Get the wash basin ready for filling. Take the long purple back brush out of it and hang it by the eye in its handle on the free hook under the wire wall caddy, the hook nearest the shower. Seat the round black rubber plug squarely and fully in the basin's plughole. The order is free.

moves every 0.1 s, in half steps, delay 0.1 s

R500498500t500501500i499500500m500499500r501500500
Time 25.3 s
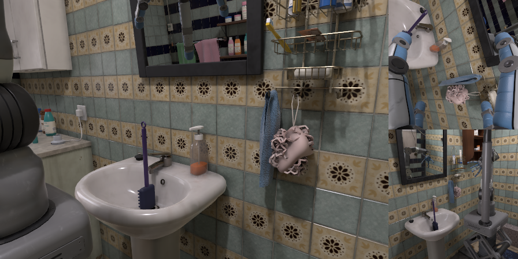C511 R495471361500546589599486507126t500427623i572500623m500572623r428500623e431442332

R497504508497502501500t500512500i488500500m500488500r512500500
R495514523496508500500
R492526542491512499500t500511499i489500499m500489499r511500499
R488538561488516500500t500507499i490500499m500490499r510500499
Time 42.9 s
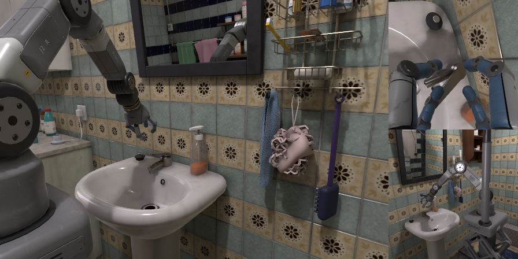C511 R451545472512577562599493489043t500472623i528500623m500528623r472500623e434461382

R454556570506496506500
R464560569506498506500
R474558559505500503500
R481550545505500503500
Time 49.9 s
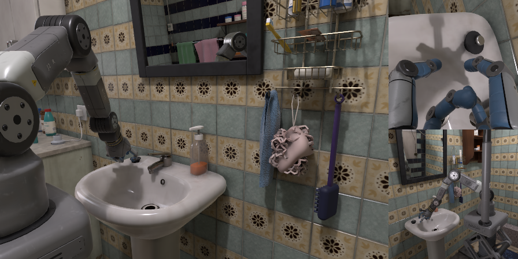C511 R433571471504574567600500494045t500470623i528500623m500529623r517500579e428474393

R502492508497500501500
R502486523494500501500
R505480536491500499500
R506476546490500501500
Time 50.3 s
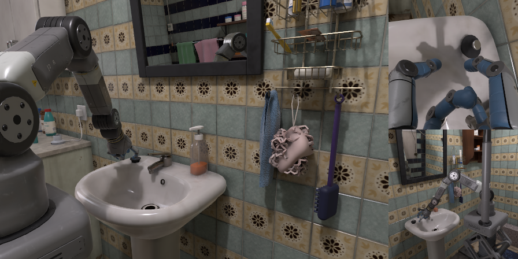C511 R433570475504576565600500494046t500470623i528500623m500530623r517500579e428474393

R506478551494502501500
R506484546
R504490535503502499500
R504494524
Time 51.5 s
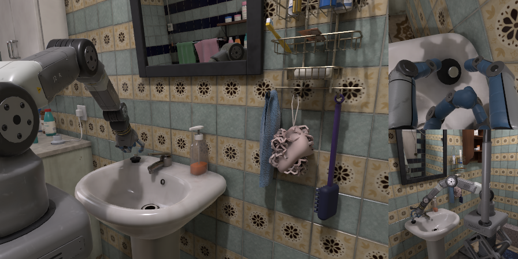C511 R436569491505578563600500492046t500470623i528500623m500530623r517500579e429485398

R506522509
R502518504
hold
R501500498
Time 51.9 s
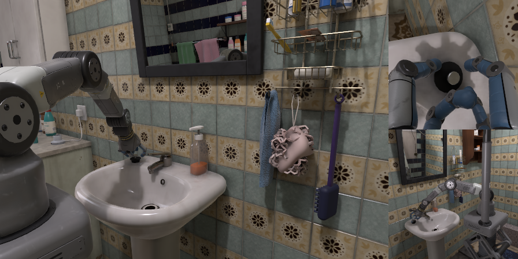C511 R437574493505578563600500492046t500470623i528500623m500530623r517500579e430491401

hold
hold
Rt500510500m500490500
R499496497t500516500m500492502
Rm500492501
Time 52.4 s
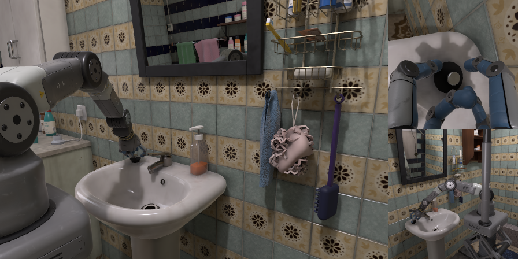C511 R437574493505578563600500492038t500475624i528500623m500526623r517500579e430492401

Rm500491500
Rm500489498
Rm500491499
hold
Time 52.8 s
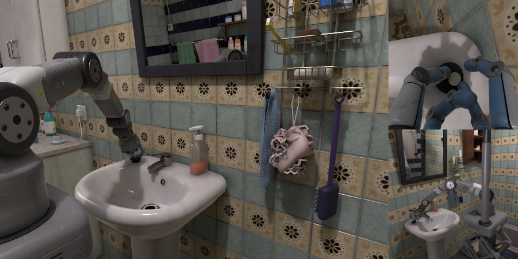C511 R437574493505578563600500492018t500486624i528500623m500518624r517500579e430492401

Rt500501499m500495499
Rt500502499m500493498
Rt500504498m500491497
Rm500490496
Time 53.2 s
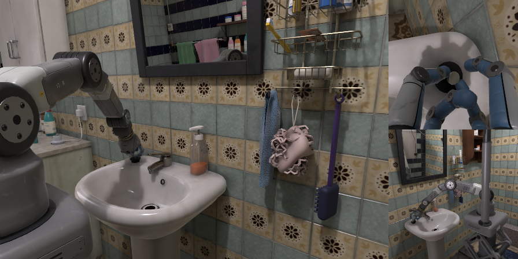C511 R437574493505578563600500492014t500485624i528500623m500513624r517500579e430492401

Rt500506497m500490496
R499494497t500507496m500490495
R500482493
R498468485
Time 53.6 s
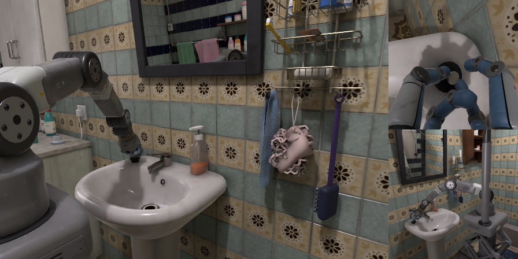C511 R437574493505578563600500492012t500486623i528500623m500511624r517500579e430491401

R490462463
R481468441500498500500
R481486422500496500500
R487506412
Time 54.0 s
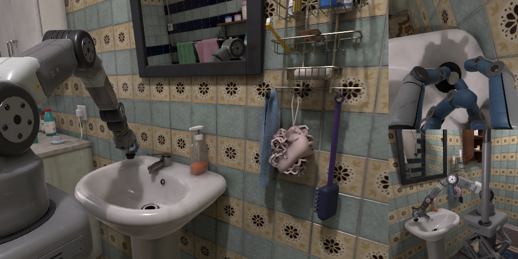C511 R434567484504577563600500493011t500486623i528500623m500511623r517500579e429480396

R503526409499502502500
R518540412499504502500
R528548418500508500500
R535552423500510500500
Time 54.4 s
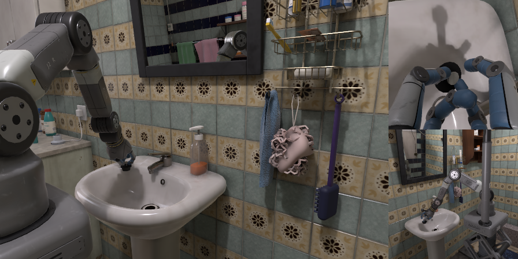C511 R435573467504578563600500492011t500486623i528500623m500511623r517500579e429472392

R538552425500512500500
R538550429500512500500
R542552437500512500500
R543552447500512500500
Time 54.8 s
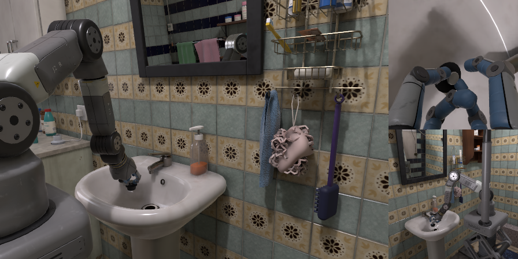C511 R444586449510577563599500483011t500486623i528500623m500511623r517500579e434476393

R542554460498512499500
R539552472498512499500
R531540481500510500500
R520526487500506500500
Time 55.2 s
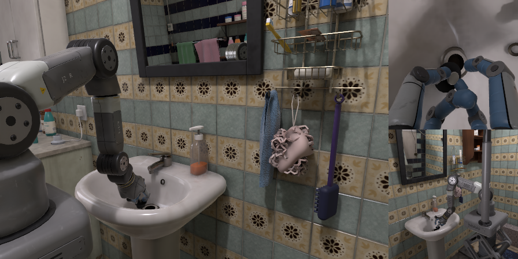C511 R453597442516578561597500475011t500486623i528500623m500511623r517500579e441485397

R510510492
hold
hold
hold
R504498512
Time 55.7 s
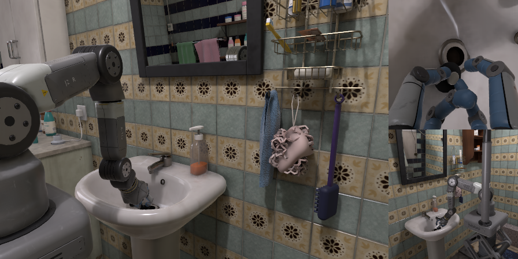C511 R455601440517578560596500473011t500486623i528500623m500511623r517500579e443489397

R509498527
R511498535
R512498538
R510504530
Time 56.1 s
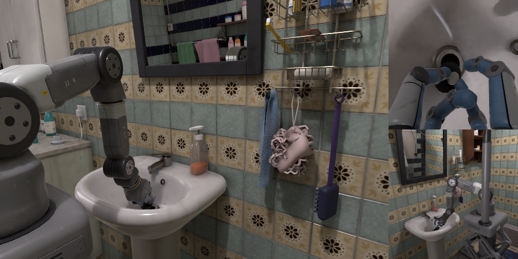C511 R457601446517578560596500473011t500486623i528500623m500511623r517500579e443490398

R505512518
R502514508
R500514500
R501512498
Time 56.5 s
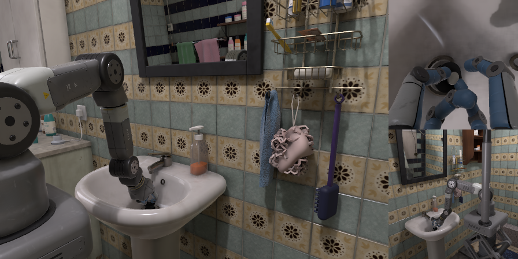C511 R458604451517578560596500473011t500486623i528500623m500511623r517500579e443493399

R499512497
R499512497
R501512498
hold
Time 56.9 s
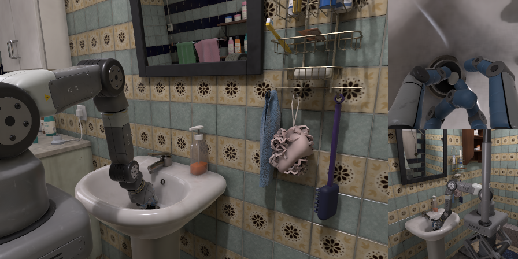C511 R458607451517578560596500473011t500486623i528500623m500511623r517500579e444496399

R499500497
hold
hold
Rt500492500m500509500
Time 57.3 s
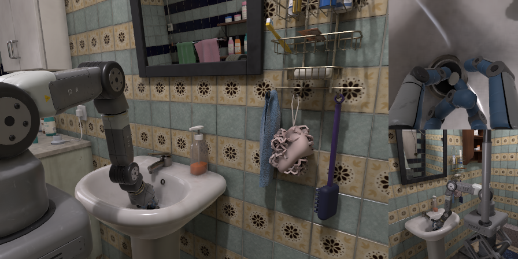C511 R458608451517578560596500473010t500487622i528500623m500510623r517500579e444497399

Rt500486498
Rt500489496m500508499
Rt500485499m500508499
Rt500493502m500511500
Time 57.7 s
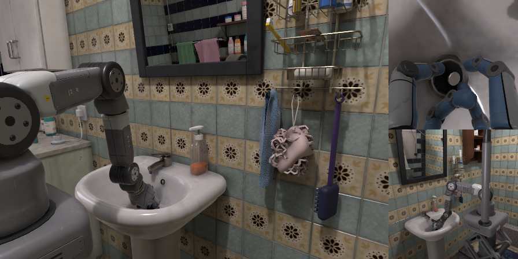C511 R458608451517578560596500473029t500475620i528500623m500518622r517500579e444498400

Rt500496503m500512501
Rt500501502m500509501
hold
hold
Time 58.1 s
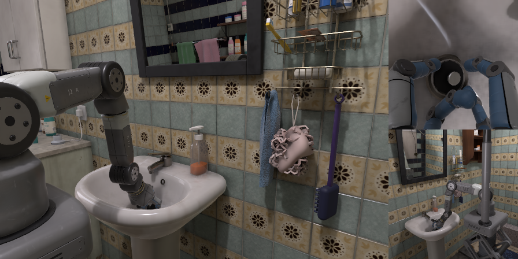C511 R458608451517578560596500473046t500470623i528500623m500529623r517500579e444498400

hold
R500482493t500492500i510500500m500508500r482500528
R499466487t500480500i522500500m500520500r442500544
R496452481t500469500i532500500m500531500r429500541
R493442474t500465500i536500500m500535500r425500522
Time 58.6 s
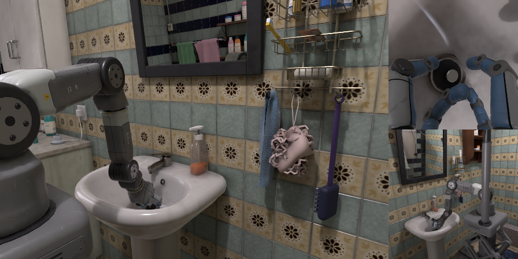C511 R458605450517578560596500473059t500463623i535500623m500536623r505500602e444494399

R488434462t500475500i527500499m500527499r449500504
R486426451m500516499r471500498
R485424448t500495499i506500499
R486426447
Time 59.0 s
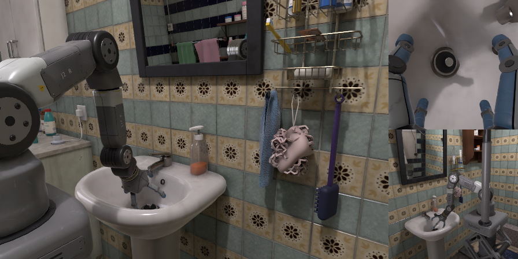C511 R456593443517578560596500473126t500430623i569500624m500569624r434500625e442479394

R488434452t500499500
R490444460
R493458470
R495472478
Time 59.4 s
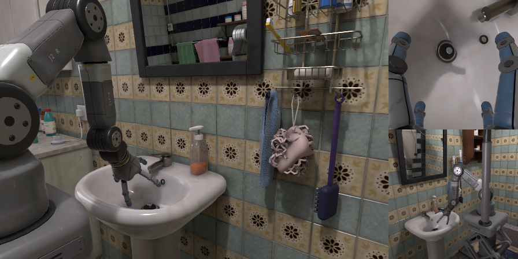C511 R453576432517578561596500473126t500427623i573500623m500573623r427500623e439465384

R497486489
hold
hold
hold
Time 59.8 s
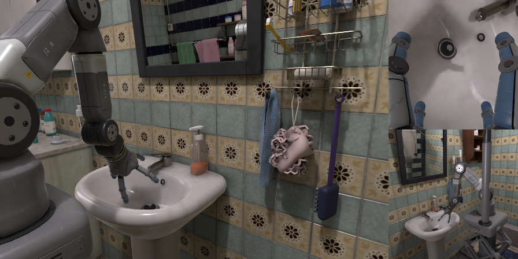C511 R452573429517578560596500473126t500427623i573500623m500573623r427500623e438462381

hold
hold
hold
hold
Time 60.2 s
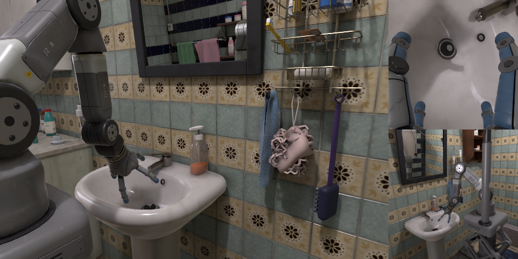C511 R452573429517578560596500473126t500427623i573500623m500573623r427500623e438462381

hold
hold
hold
hold
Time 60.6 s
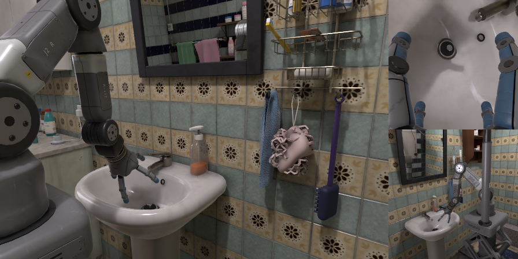C511 R452573429517578560596500473126t500427623i573500623m500573623r427500623e438462381

done
